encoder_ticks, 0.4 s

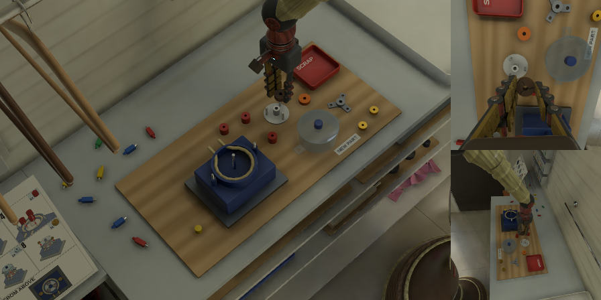R joints -13 36 29 81 1 35 106, 640 144 144, -1 1 -100, -100 7 1, 29. Torso joints 327. Camera -20 999 1563, 39 -38 -84, -76 -64 -7
1901,2453,2374,2965,2060,2449,3256,29,327

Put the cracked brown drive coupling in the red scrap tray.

1996,2477,2388,2956,2047,2418,3146,22,327
